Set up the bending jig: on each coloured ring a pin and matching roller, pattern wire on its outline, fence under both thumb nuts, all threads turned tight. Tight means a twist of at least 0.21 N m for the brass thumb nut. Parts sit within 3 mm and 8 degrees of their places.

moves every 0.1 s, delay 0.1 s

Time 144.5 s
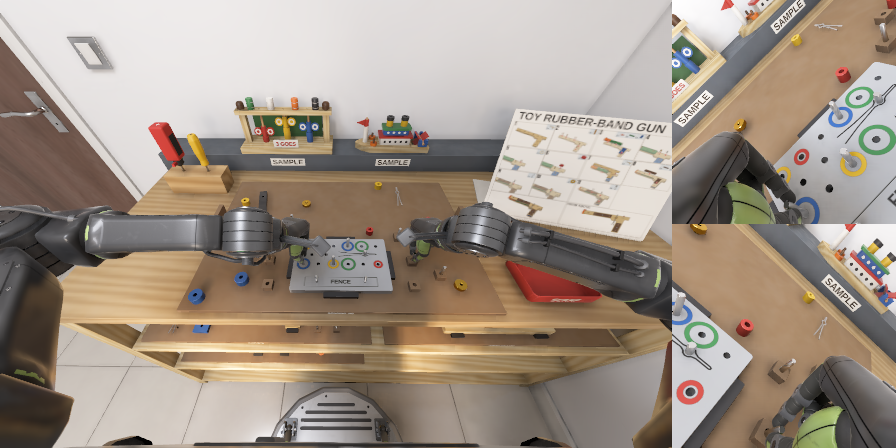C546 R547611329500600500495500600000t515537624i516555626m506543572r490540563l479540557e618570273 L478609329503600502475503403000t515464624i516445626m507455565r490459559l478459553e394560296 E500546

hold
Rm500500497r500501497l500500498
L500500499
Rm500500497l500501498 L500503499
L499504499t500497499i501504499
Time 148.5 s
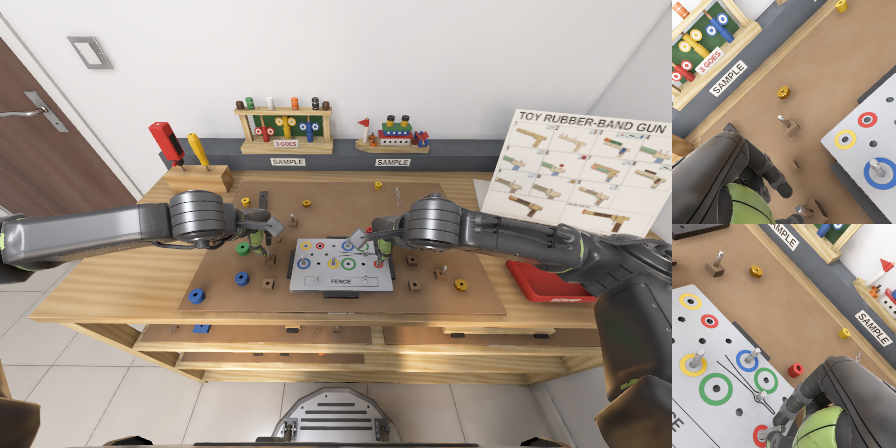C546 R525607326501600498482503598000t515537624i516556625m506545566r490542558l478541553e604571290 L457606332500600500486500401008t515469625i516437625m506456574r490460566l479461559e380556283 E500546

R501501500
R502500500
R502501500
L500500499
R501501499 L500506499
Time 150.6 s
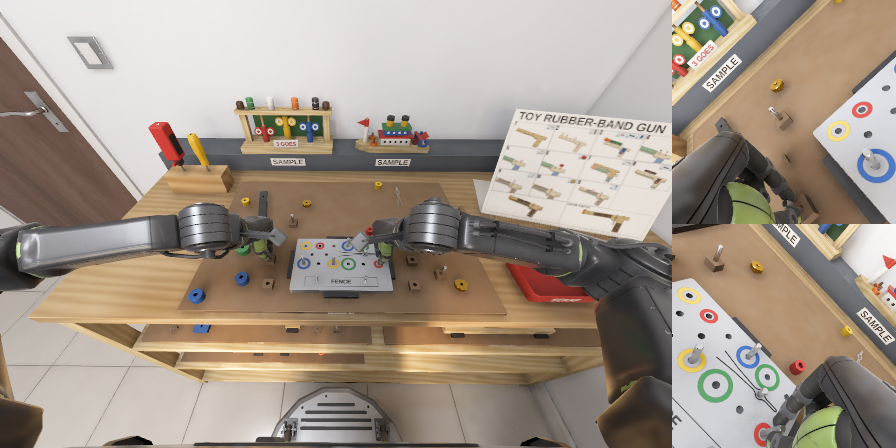C546 R526609326501600497482503598000t515537624i516556625m506545566r490542558l478541553e604572289 L457612332500600500486500401000t515462624i516444625m506456573r490460565l479461558e380559283 E500546

Lm500500497r500500497l500500498
Lt501493498m500500497l500499498
Lm500500497r500500497l500499498
L500498499
R500502499 L500493499m500500497r500499498l500499498
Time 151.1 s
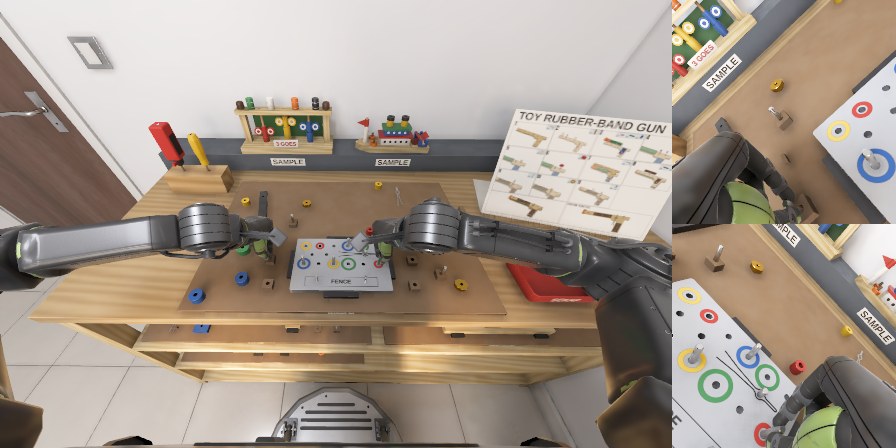C546 R526609326501600497482503598000t515536624i516555626m506545565r490542558l478541553e604572290 L457612332500600500486500401000t515462625i516444626m506456568r490460560l479460555e380559283 E500546

R500504499t500505498i501495498 L500488499
Rt500502500i500498500 L500484499
R501500499t500499500i500501500 L502482500
Rt500496500i500503500 L511486504
R500498499t500495500i499505500 L522492509501502500500
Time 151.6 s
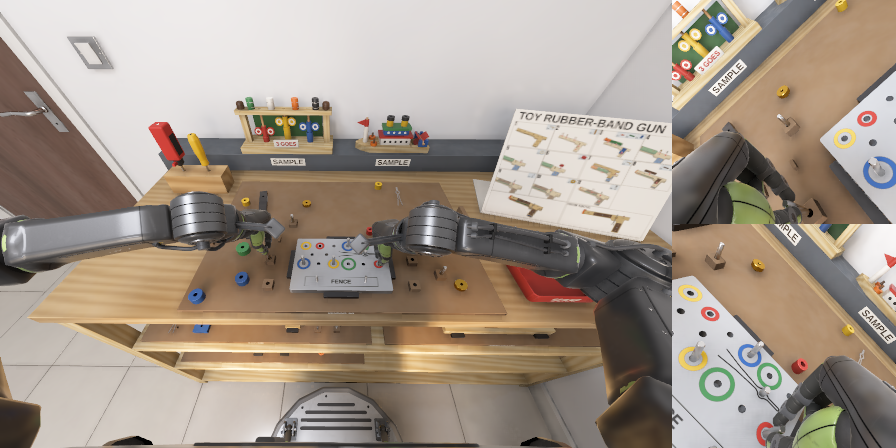C546 R526610326501600497482503598000t515536625i516556626m506545565r490542558l478541553e604573289 L457605332500600500486500401000t515462625i516444626m506456566r490459558l478459553e380556283 E500546

R500494499i499504500 L533496513501503500500
R501489499t500498500i499504500m500500502r500500502l500500502 L539499516501504500500
R501484499r500500503l500499504 L537502515501504500500
R502482499t500499500i500502500m500498505r500500504 L531504512501503500500
R512486497500503500500m500498504r500500503l500500502 L519506506
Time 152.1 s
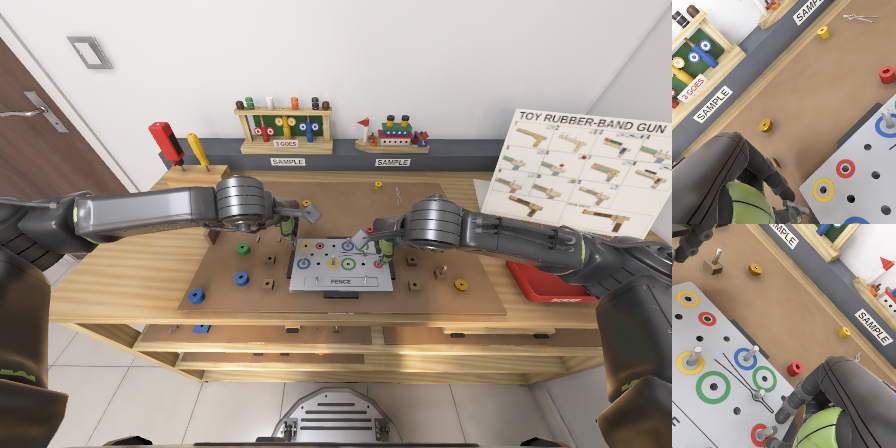C546 R526606326501600498482503598006t515531624i515561626m506545567r490541560l478541555e604571290 L474604340500600501480501402000t515462625i516444626m506456566r490459558l478459553e394556296 E500546

R525491495501506500500m500501504l500500502 L507507501501501499500
R537496492501508500500m500500502r500500502 L501504499
R545498491501509500500m500500502r500500502e533491464
R547499491501510500500m500500502l501500501
R546500491501510500500m500500502r500499501
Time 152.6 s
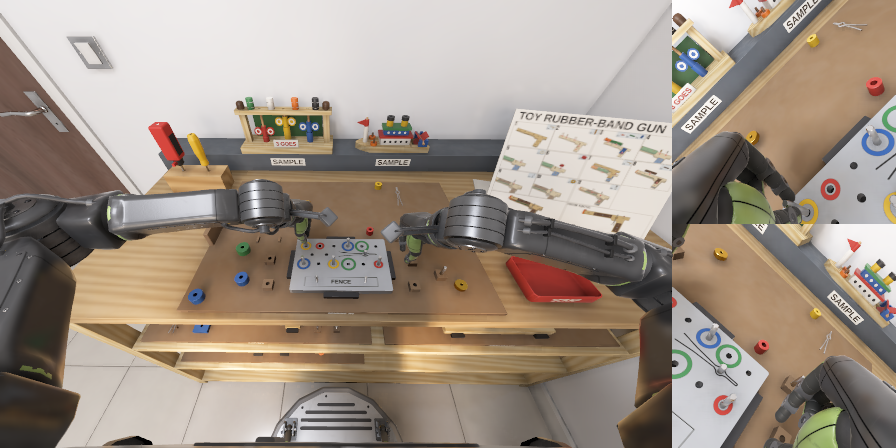C546 R541602323501600499494501600007t515531624i516562626m506543572r490541564l478540558e615567279 L479607342501600502478502402000t515462625i516444626m506456566r490459558l478459553e398558299 E500546

R543502491501509500500r500499501
R536503492500508500500l500499501
R523506495500506500500
R510507498r500500501
R503504499 L499499500
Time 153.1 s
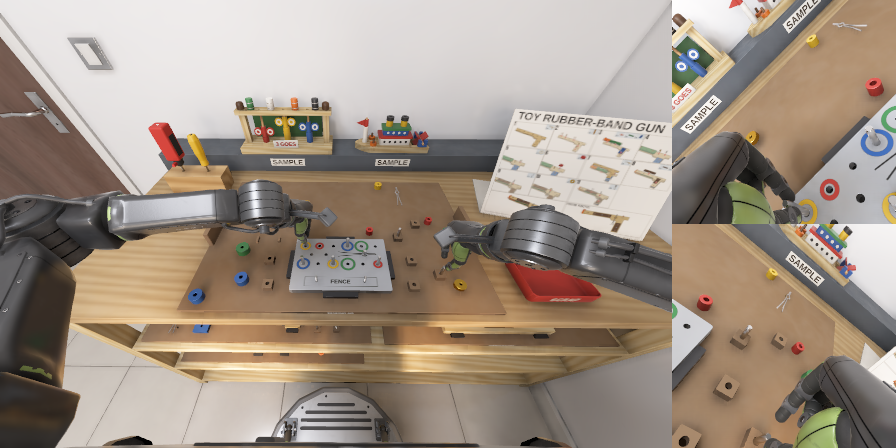C546 R561604319500600500510500600007t515531624i516562626m506543574r490540565l478539559e626563259 L479607342501600502478502402000t515462625i516444626m506456566r490459558l478459553e398558299 E500546

hold
hold
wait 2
R499499499
R498499499 L498499499
hold
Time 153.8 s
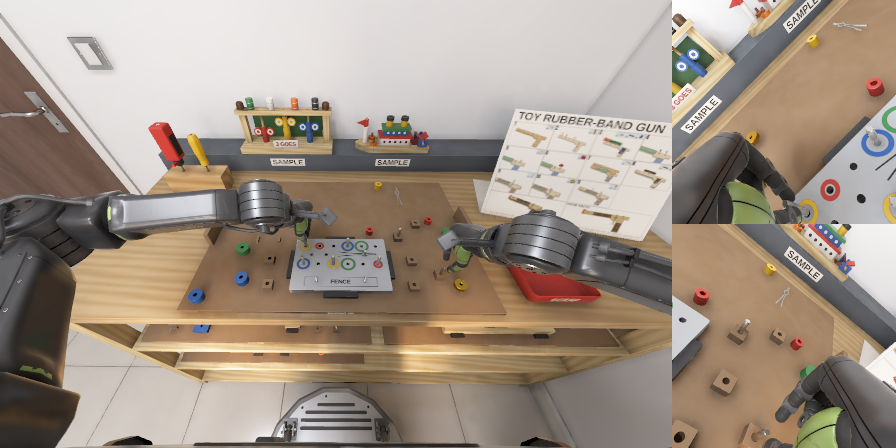C546 R562606319500600500510500599007t515531624i516562626m506543574r490540566l478539560e627563257 L479607342501600502478502402000t515462625i516444626m506456566r490459558l478459553e398558299 E500546

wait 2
L499500499
L499501499
L499502500
R499500499 L499502500
R499506499 L499501500
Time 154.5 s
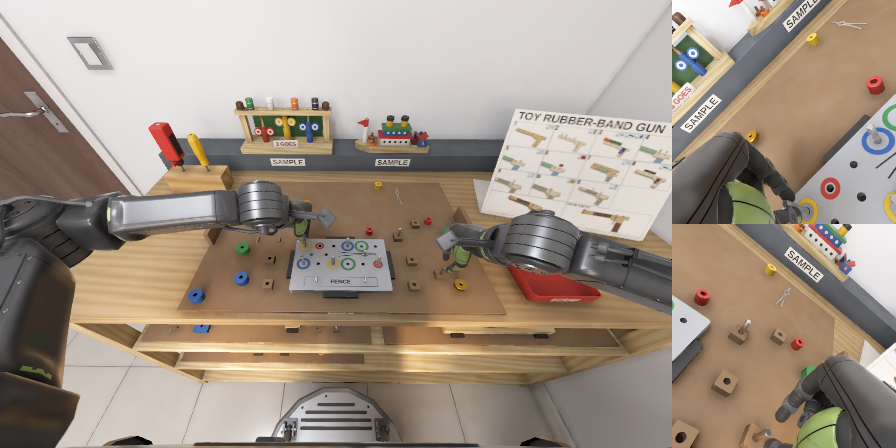C546 R562606319500600500510500599007t515531624i516562626m506543574r490540566l478539560e627563257 L478608342501600502478502402000t515462625i516444626m506456566r490459558l478459553e397559299 E500546

R498512498 L499500500
R498512498 L499501500
R498509498 L499502499
R499505499
hold
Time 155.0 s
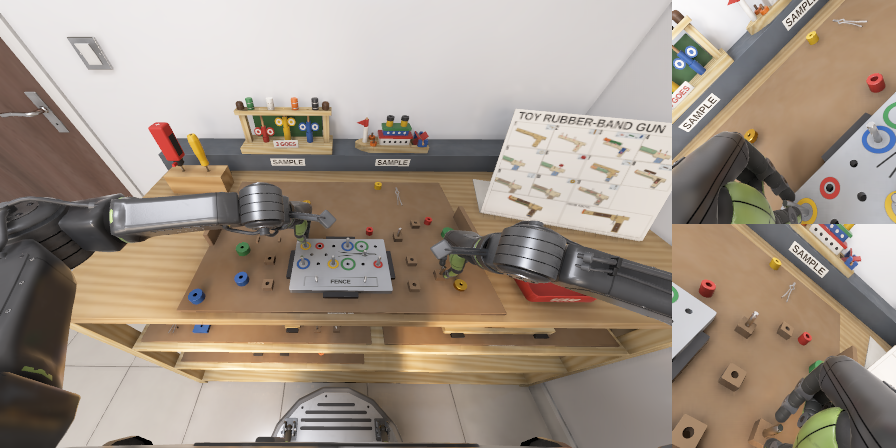C546 R562611319500600500510500599007t515531624i516562626m506543574r490540566l478539560e627565257 L478609342501600502478502402000t515462625i516444626m506456566r490459558l478459553e397559299 E500546

hold
Rt500505500i500494500
Lt502493498r499499499
Rt500505500i500493500
Rt500505500i501493500
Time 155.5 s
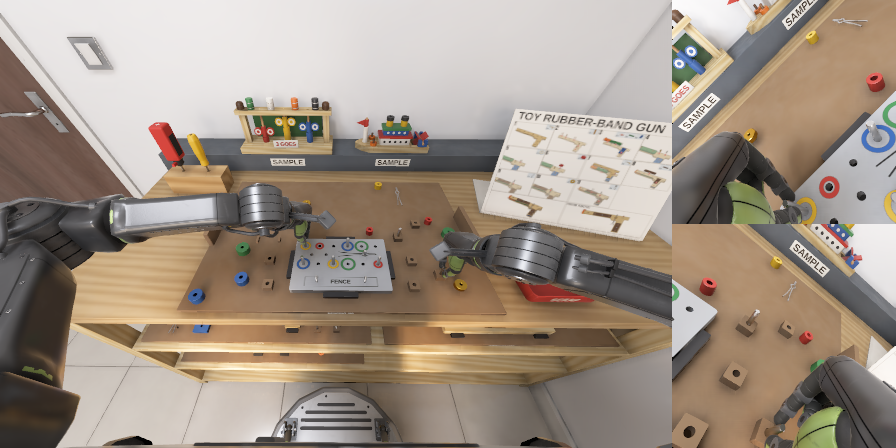C546 R562611319500600500510500599001t515535625i516558626m506543574r490540566l478539560e627565257 L478609342501600502478502402000t516462625i516444626m506456566r490458558l478459553e397559299 E500546

Rt500505500i501493499
Rt501503499i501495498
Rt501507497i501492497m500500498r500500498l501500498
Rm500500497r500500497 L500499499
Rt501509497i502491497m500500497l501501497
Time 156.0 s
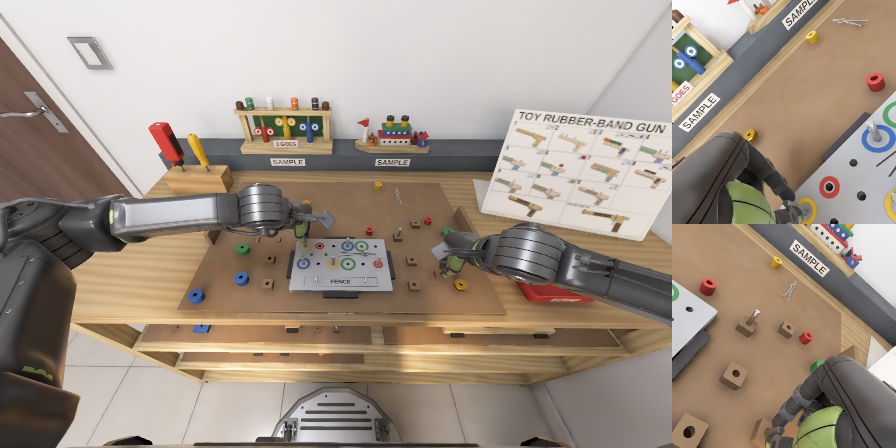C546 R562611319500600500510500599000t515536624i516555626m506544573r490540565l479539559e627565257 L478609342501600502478502402000t516462625i516444626m506456566r490458558l478459553e397559299 E500546

Rm500500497r500500497
Rt501508498m500500497r500500497l500500498
Rm500500497r500500497l500500498
hold
R500498499m500500497r500501498l500501498 L499500499
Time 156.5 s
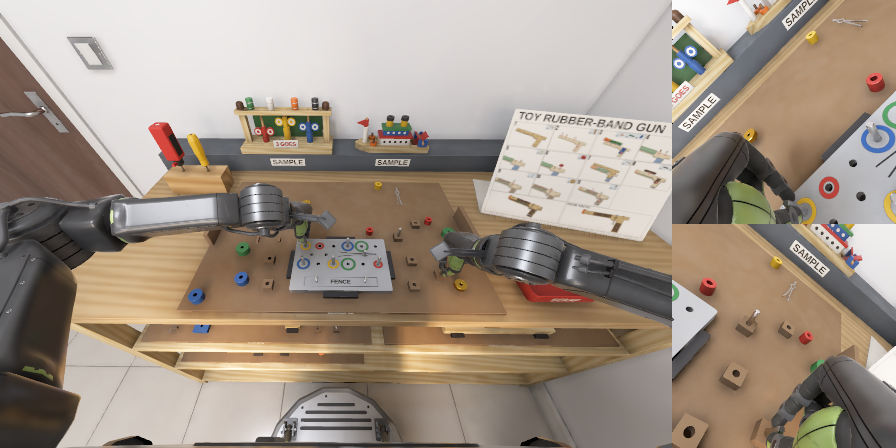C546 R562611319500600500510500599000t515536624i517555626m506544568r490540561l479540555e627565257 L478609342501600502478502402000t516462625i516444626m506456566r490458558l478459553e398559299 E500546

R500493499 L499502499
R499488499 L499504499t500494498i500505498
R499483499t502508498m500501499r499501498l500501499 Lt500498499i500502499
R498480499 Lt500501500i500499500
R491477500500498500500 Lt500503500i500497500
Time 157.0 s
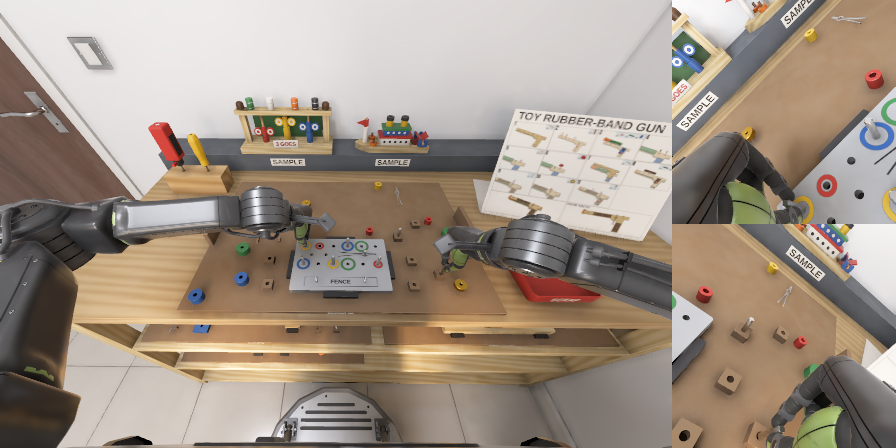C546 R562606319500600500510500599000t515536624i517555626m506544566r490542559l478541553e627564257 L478611342501600502478502402000t516463625i516443625m506456566r490458558l478459553e397560299 E500546

R481475502500496500500 Lt500505500i500495500
R467482504499493500500e485500535 L499494499t500506500i500494500m500500502r500500502l500502502
R455490505499491500500e475503546 L499488499t499504500i499497500l500502503e501490500
R449495506499491500500e468506549 L499484499t499501500m500503505r500501506l500501502
R448498505499491500500 L498482501t499501500i499500500m500502505l501500502
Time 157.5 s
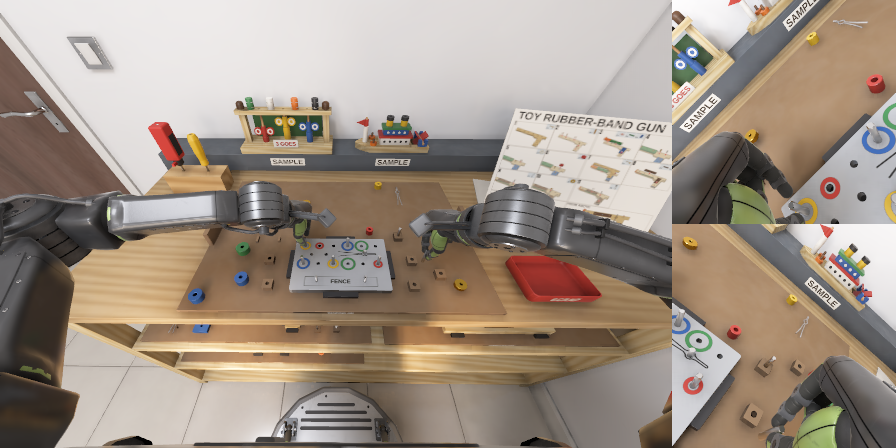C546 R546597321500600499498501600000t515536624i517555626m506545565r490542558l478541553e620564272 L478607342501600502478502402007t515469625i516437625m506456567r490458560l478461555e397558299 E500546

R449499505499491500500 L494486510r500501505l501500502
R448500504499491500500 L488492521500499501500
R449500505499491500500 L483497531499498501500m500499502l500500502
R450502505499490501500e462502527 L481499537r500500501l500500502
R457511504500491501500 L481501536499499500500
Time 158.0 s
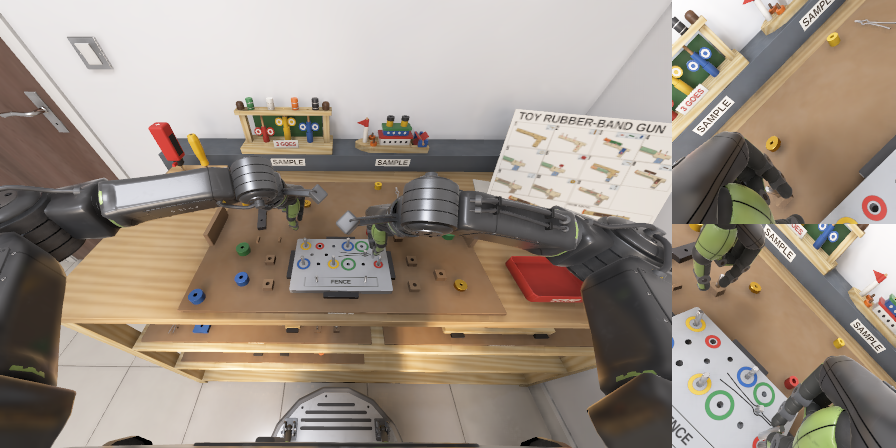C546 R518598325501600496481504598000t515536624i517555626m506545565r490542558l478541553e599567295 L473603353500600501480501402007t515469625i515437626m506458572r490460565l478461558e397555299 E500546

R468520503500493500500t503508498i500492498 L484503529m500499501
R483520501500495500500 L491505517500499500500m500499501l501500501
R495514499 L496506508
R501507498500499501500
L501501499
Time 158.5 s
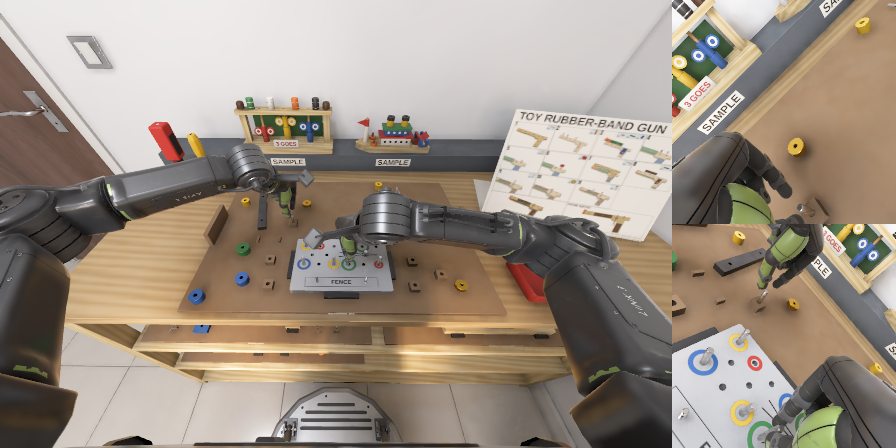C546 R506607326502600496471504596000t516537625i516555626m506545565r490542558l478541553e588572301 L467606365500600499481499402007t515469625i515437626m506457574r490460566l479461559e398556299 E500546

hold
hold
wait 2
R501499499
R502499499 L501498499
hold
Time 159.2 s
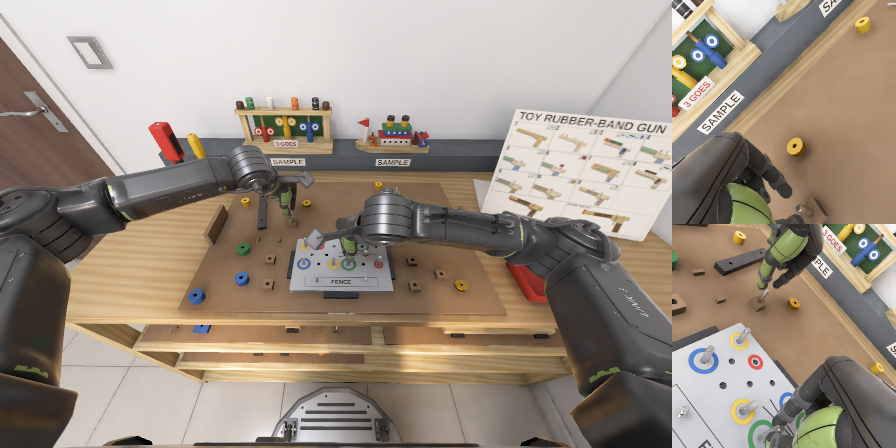C546 R506607326501600496471504596000t516537625i516555626m506545565r490542558l478541553e588572300 L467606365500600500481500402008t515469625i515437626m506456574r490460566l479461559e398556299 E500546

hold
hold
R501499499503500501500 L501506498
R502500499506500502500 L501512498
R502500499507500502500 L500512498
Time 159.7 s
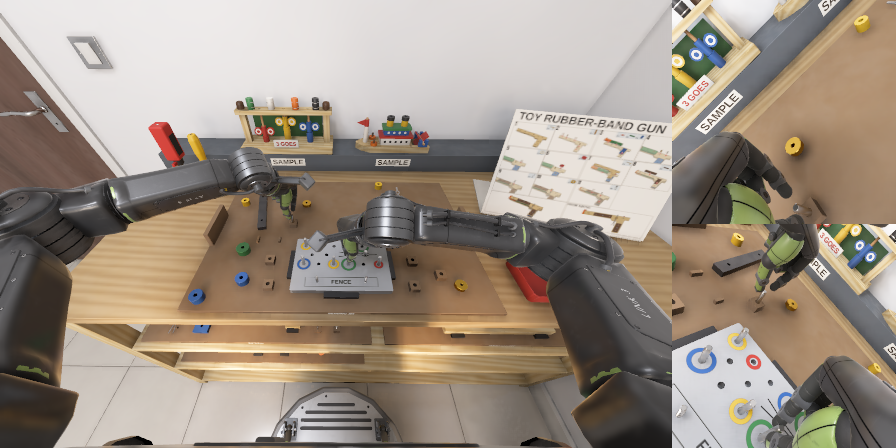C546 R507607327500600499471501596000t516537625i516555626m506545565r490542558l478541553e589572300 L467608364500600500481500402008t515469625i515437626m506456574r490460566l479461559e398557299 E500546

R502499499506500502500 L500509499
hold
hold
hold
Lt500494500i500505500
L500499499
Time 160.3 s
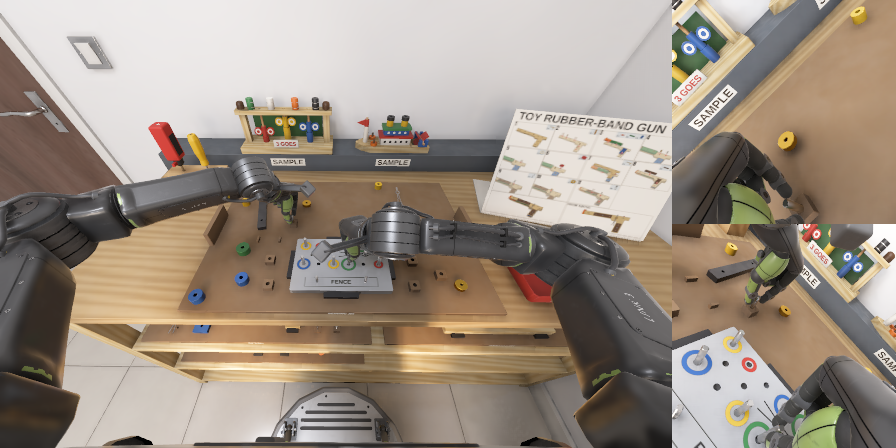C546 R507607327498600505471494596000t516537625i516555626m506545565r490542558l478541553e591574298 L467611364500600500481500402007t515469625i515437626m506456574r490460566l479461559e398559299 E500546

R500499499501500500500 Lt500494500i501506500
Lt500494500i501506500
Lt500494500i501506500
Rt501508498 Lt500497499i500503499
Lt501494497i501507497m500500498r500500498l500500499
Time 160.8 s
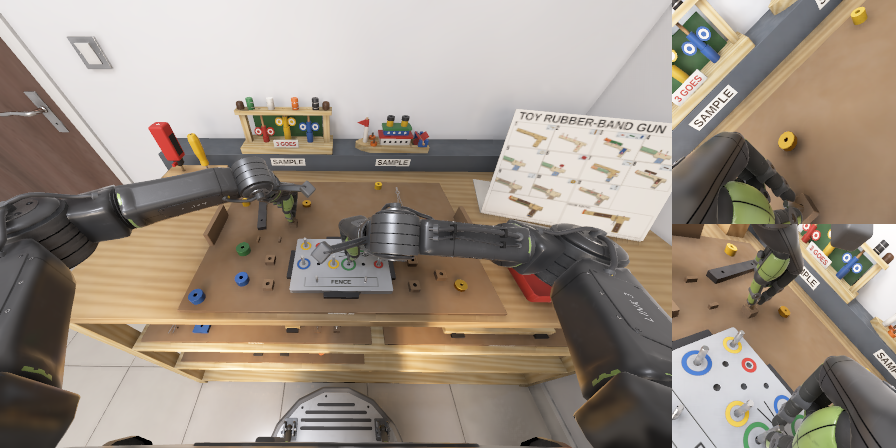C546 R507607327498600506471494596000t516537625i516555626m506545565r490542558l478541553e591574298 L467611364500600500481500402000t515463626i516443627m506456574r490460566l479461559e398559299 E500546

Lt501493497m500500497r500500497l500500497
Lt501490497i501510497m500500497
Lm500500497r500500497
Lt501491498m500500497r500500497l501499498
hold
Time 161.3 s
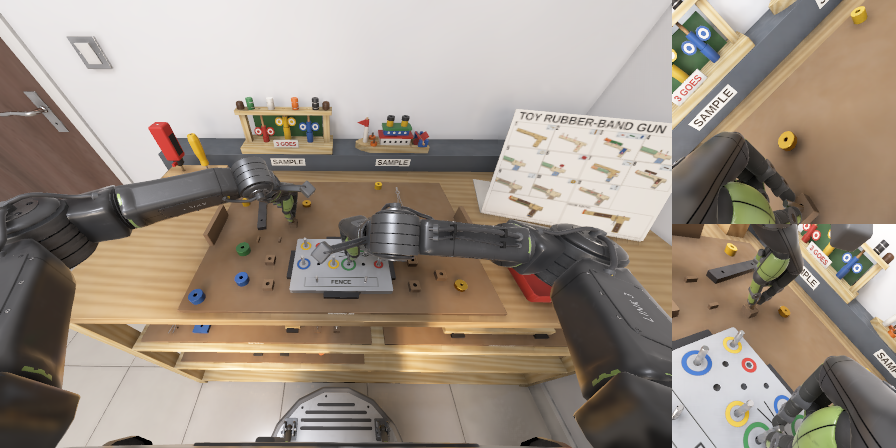C546 R507607327498600506471494596000t515537625i516555626m506545565r490542558l478541553e591574298 L467612364500600500481500402000t515462625i516444626m506456570r490460562l479461556e398559299 E500546

Lm500500497r500500497l500499498
hold
R501500498
R501501498 Lm500499498r500499499l500500499
R501501499
R501501500
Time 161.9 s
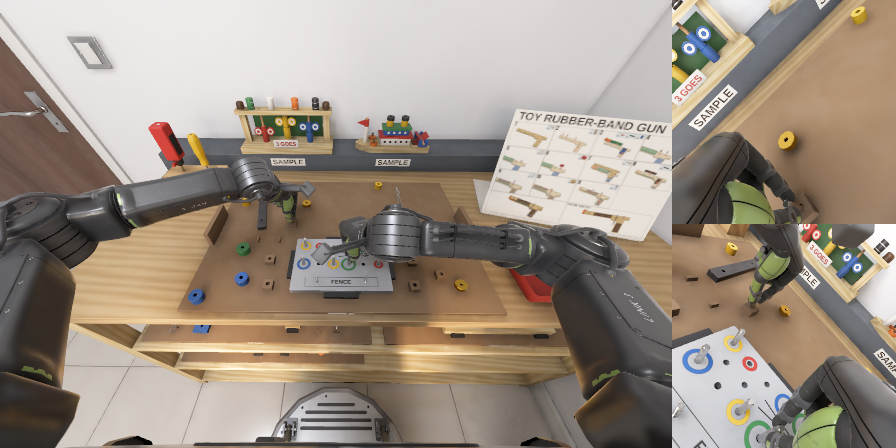C546 R508608327498600506471494596000t515537625i516555626m506545565r490542558l478541553e591574298 L467611364500600500481500402000t515462625i516444626m507456566r490459559l478459554e398559299 E500546

R501501500
R500501500
R500502499
R500502498
hold
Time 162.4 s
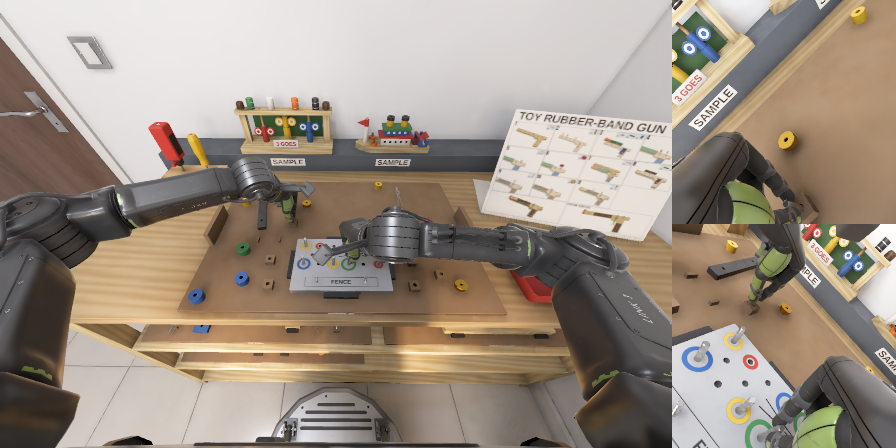C546 R508609327498600506471494596000t515537625i516555626m506545565r490542558l478541553e592575298 L467611364500600500481500402000t515462625i516444626m507455565r490459559l478459553e398559299 E500546

hold
hold
R500501499
R500504499t500506498i501493498
Rt500502499i500498499
Rt500499500i500501500
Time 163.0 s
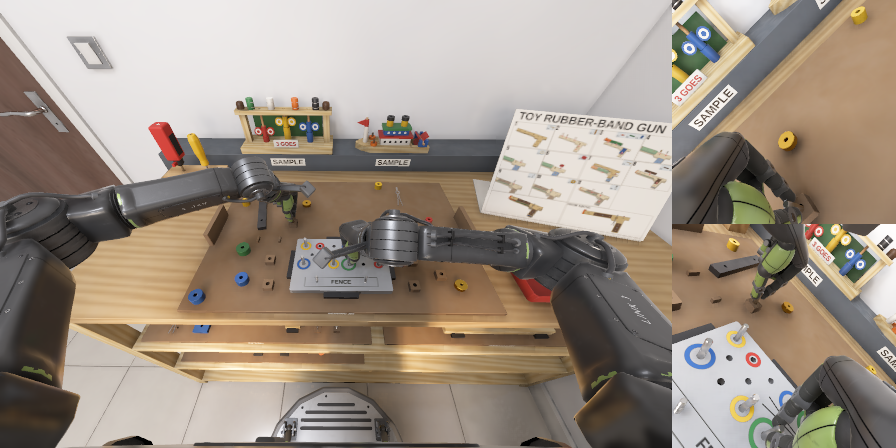C546 R508610327498600506471494596000t515537625i516555627m506545565r490542558l478541553e592576298 L467611364500600500481500402000t515462625i516444626m507455565r490459559l478459553e398559299 E500546

Rt501497500i500503500
Rt501495500i500505500
Rt500493500i499509499m500499503r500500502l501498502
Rt500497500i499506499m500499504l500499504
Rt499500500i500503500m500500503r500499506
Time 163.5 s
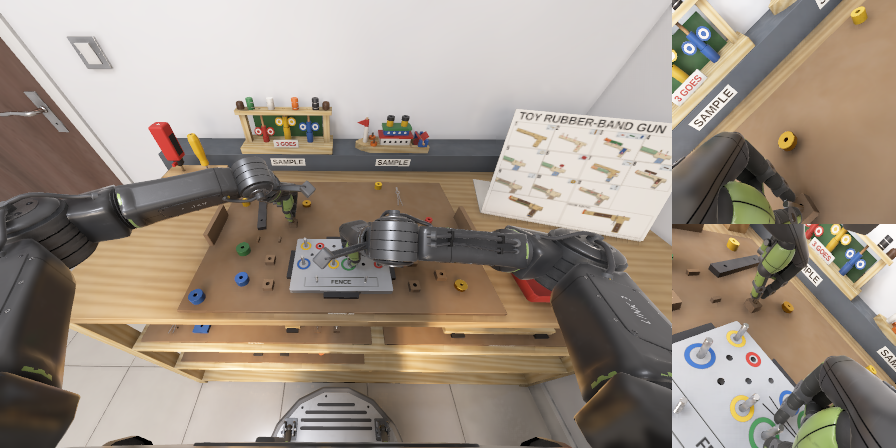C546 R508610327498600506471494596007t515530625i516562626m506544567r490542559l478540554e592576298 L467611364500600500481500402000t515462625i516444626m507455565r490459559l478459553e398559299 E500546

Rt500502500i500499500m500500502l500500503
Rm500500502r500499504
R500498499l501500502
R500494499m500500502r500500502
R500489499m500500502l500500501
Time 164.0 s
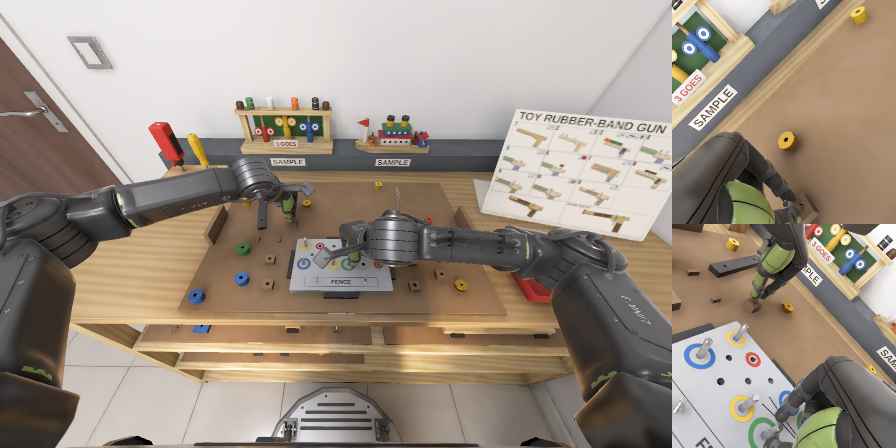C546 R508610327498600506471494596006t515532625i516562626m506544571r490541565l478540558e592576298 L467611364500600500481500402000t515462625i516444626m507455565r490459559l478459553e398559299 E500546

R500484499m500500502r500500501l500499501
R502482500t500499500i500501500m500500502e501488503 L500498499
R513487507499502500500m500500502e511489497 L500493499
R525493516499504500500e519492490 L501488499
R536496523498506499500l501500500 L501483499
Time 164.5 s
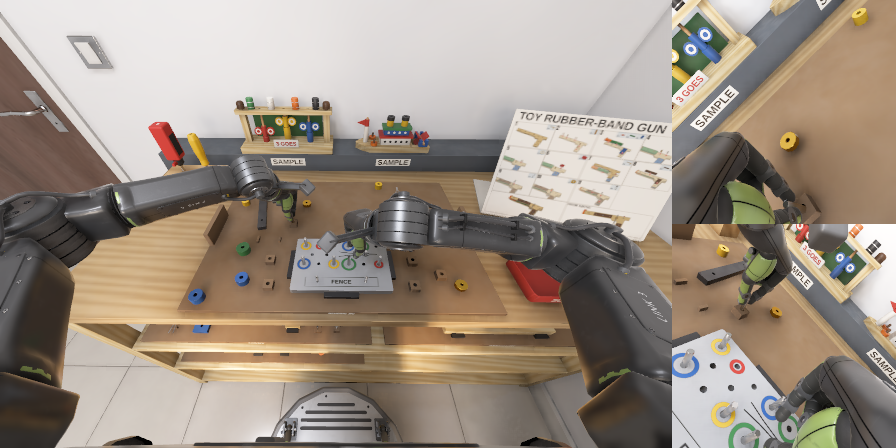C546 R511603329498600505473494596007t515531625i516563626m507544574r490540566l478539559e593571298 L467610364500600500481500402000t515462625i516444626m507455565r490459559l478459553e398558299 E500546

R542498527498507499500 L503482497
R544499528498507500500 L510486488500501500500
R544501528498507499500 L521492478500502500500
R541501526499507499500 L529496469500503500500
R537503523499506499500 L533498463500504500500
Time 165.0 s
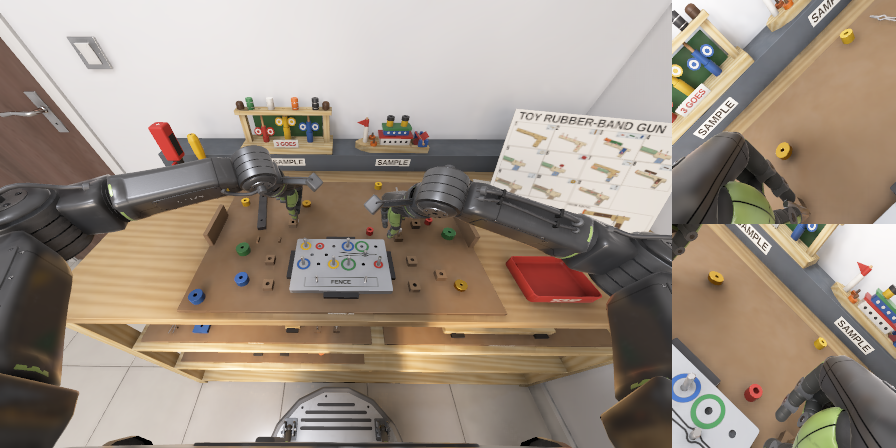C546 R534603344500600501486499599008t515531625i516563626m507544574r490541566l479539559e606568289 L473604358500600500479500402000t515462625i516444626m507455565r490459559l478459553e398555299 E500546

R525506515499504500500 L533501463500504500500
R512508507500503500500 L530503467499504500500
R504505502 L519506478499503500500
L508508490
L501506496
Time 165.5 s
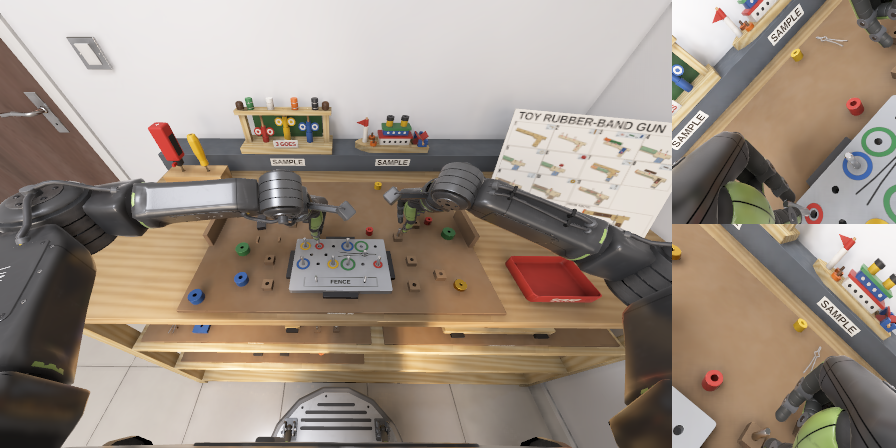C546 R543606350500600500492500600008t515531625i516563626m507544574r490541566l479539559e610569284 L487606342500600499473499404000t515462625i516444626m507455565r490459559l478459553e405556304 E500546

hold
hold
hold
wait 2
R498498499 L499499500
hold
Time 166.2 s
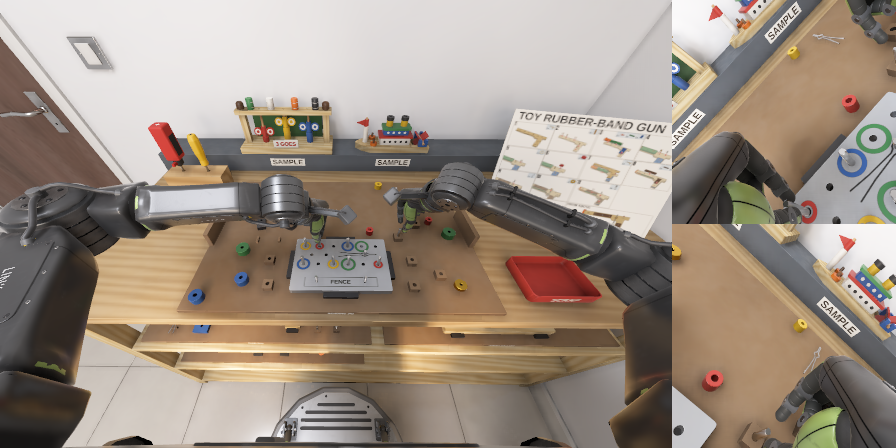C546 R543606350500600500492500600008t515531625i516563626m507544574r490541566l479539559e610569284 L488607342500600499473499404000t515462625i516444626m507455565r490459559l478459553e405557304 E500546

hold
R499499499
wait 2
L500500500
L500501500
L500502500
R499500499 L499502500
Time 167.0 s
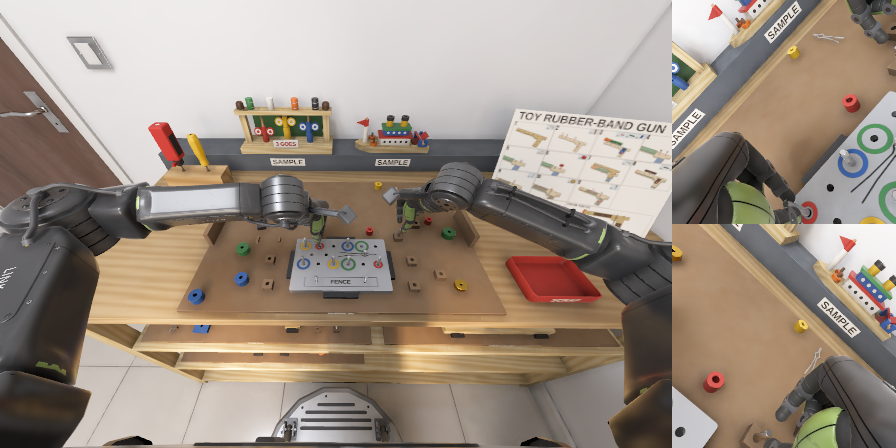C546 R543606350500600500492500600008t515531625i516563626m507544574r490541566l479539559e610569285 L488608342500600499473499404000t515462625i516444626m507455565r490459559l478459553e405557304 E500546

R499505498
R499511497e501500499 L499500499
R499512497e500502499 L500501499
R499508499 L500502499
R499504499
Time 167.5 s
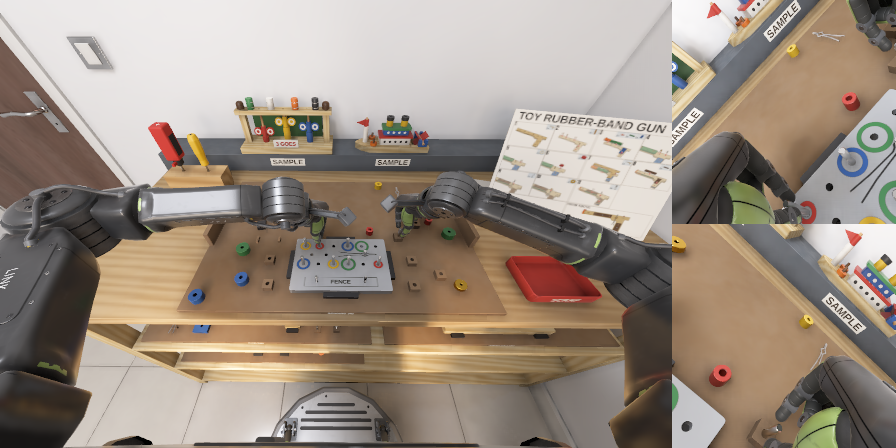C546 R543610349500600500492500600008t515531625i516563626m507544574r490540566l479539559e610570284 L488609342500600499473499404000t515462625i516444626m507455565r490459559l478459553e405558304 E500546

L499500499
hold
Rt500506500i500494500
hold
Rt500506500i500493500
